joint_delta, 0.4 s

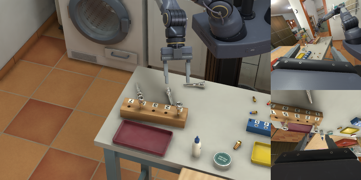R joints -60 -43 -78 111 105 -42 19, 389 -540 164, 61 -19 -77, 30 96 -1, 66. L joints 19 35 14 88 53 89 35, 468 92 286, -18 -98 -7, -89 20 -40, 110. Torso joints 514. Camera 1511 -1075 1252, -70 23 -68, 34 94 -3

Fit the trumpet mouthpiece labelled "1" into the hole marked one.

R494519532465566424463500 L500499500500500500500500
